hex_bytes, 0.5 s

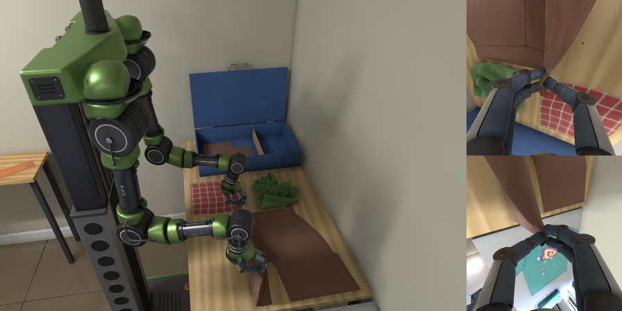R 74 972 679, 53 84 8, 83 -54 13, 0, tips 0 -7 142, 12 7 144, -12 9 145. L 10 1076 1103, 30 95 5, -94 30 -15, 0, tips 0 6 141, 12 -9 145, -12 -8 145. Base. Camera 1963, -1 59 81, 100 1 0

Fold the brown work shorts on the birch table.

8008197FB7E6803803FFF8008008008008008008008008007FA7FF80380A8037FFFFF800800800800800800800800800800800800
